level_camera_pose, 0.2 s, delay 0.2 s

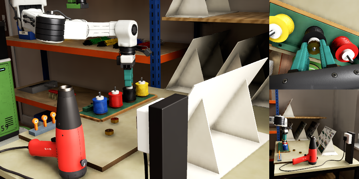R -35 373 1390, 0 100 0, -13 0 -99, 26. Base. Camera 484, -1 28 96, 100 3 0
R491593597500600500487500401026 B500500500

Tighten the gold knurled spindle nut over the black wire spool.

R491593597500600500431500427000
